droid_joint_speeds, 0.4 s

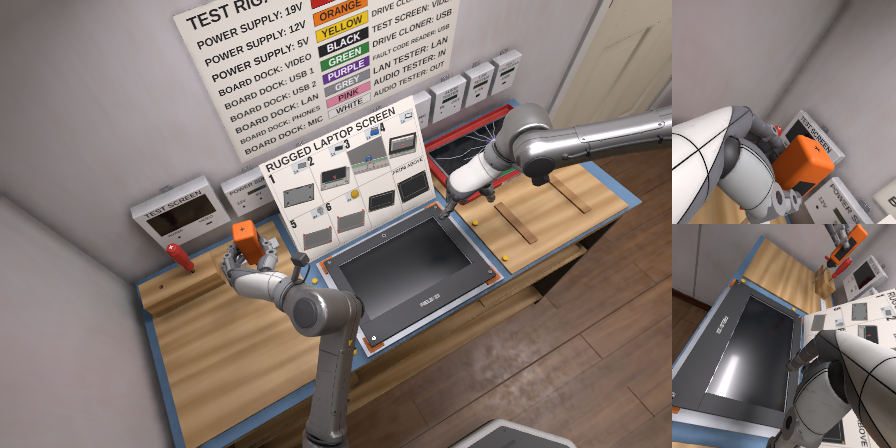R joints 95 56 -94 99 110 -45 -20, 677 -133 962, 0 -14 -99, 28 95 -14, 71, tips 9 -10 133, 16 107 136, 6 47 80, -11 43 72. L joints 35 33 -21 103 -15 -77 133, 786 342 1057, 92 -21 -34, -22 -98 0, 36, tips 14 -23 134, 24 -75 135, 6 -75 135, -12 -76 131. Torso joints 680. Base. Camera 339 297 1726, 51 -17 -85, -46 -88 -10

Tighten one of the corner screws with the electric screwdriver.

[0.00, 0.00, 0.00, 0.00, 0.00, 0.00, 0.00, 0.32, 0.000, 0.000, 0.000, 0.000, 0.000, 0.000, 0.000, 0.000, 0.000, 0.000, 0.000, 0.000, 0.07, -0.28, -0.28, 0.06, -0.23, -0.15, 0.06, 0.80, 0.000, 0.000, 0.000, 0.000, 0.000, 0.000, 0.000, 0.000, 0.000, 0.000, 0.000, 0.000, 0.001, 0.000, 0.000, 0.000]
